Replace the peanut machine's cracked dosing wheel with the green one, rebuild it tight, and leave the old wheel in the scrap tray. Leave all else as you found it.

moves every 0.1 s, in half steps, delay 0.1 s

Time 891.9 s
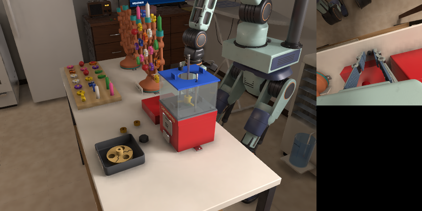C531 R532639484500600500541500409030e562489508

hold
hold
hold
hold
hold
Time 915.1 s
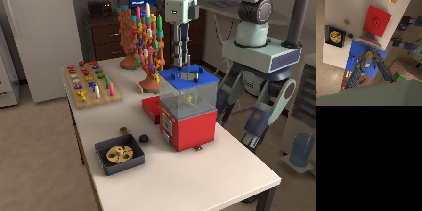C531 R517576453500600500567500574023e567480521

R500500498498608500500
R500500498498608500500
R500500498498610498500
R500500498498610500500
R500500496498608500500
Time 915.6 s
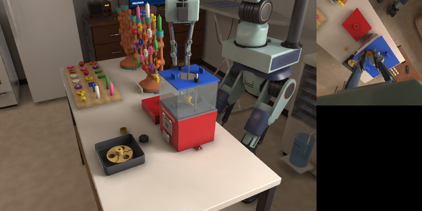C531 R517576453500600500598500481022e571479518

R500500496498608498500
R498500498498608498500
R498500498498610498500
R498500498498608500500
R498500498498610500500
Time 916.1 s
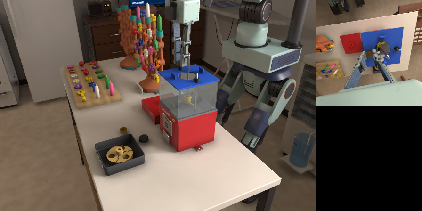C531 R518576453500600500534500406022e574479515

R498500498498610498500
R498500498498610498500
R498500498498610500500
R498500498498610500500
R498500498498608500500
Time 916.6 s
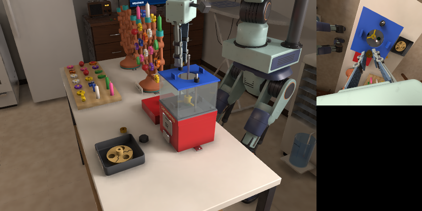C531 R518576453500600500436500423022e578480512

R498500500500608500500
R498500500500610500500
R500500500498606500500
R500500500498598500500
R500500500500578498512
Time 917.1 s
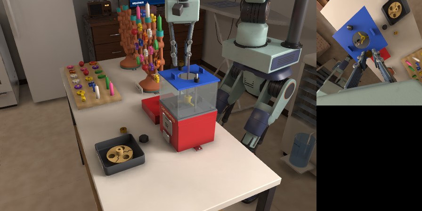C531 R517576453500600500401500514022e581480509

R500500500500542498500
R500500500500504500500
R500500500500468502500
R500500500500442502500
R500500500500418500500
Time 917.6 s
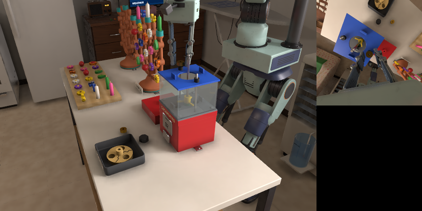C531 R517576453500600500403500524035e581480509

R500500500500400500500
R500500500500396502500
R500500500500394502500
R500500500502392500500
R500500500502394500500
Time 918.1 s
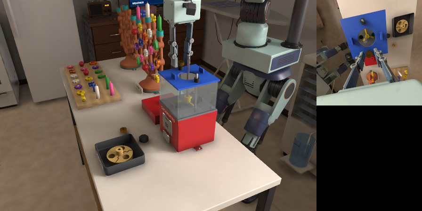C531 R517576453500600500424500435035e577480512

R500500500500394500500
R500498502500394502500
R500500500500394502500
R500500500500392500500
R498500500500394500500
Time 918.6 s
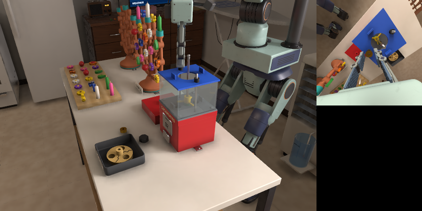C531 R517576453500600500514500401035e574479515

R498500500500394500500
R500500500502394502500
R500500500502394502500
R502500500500394500500
R500500500500392500500
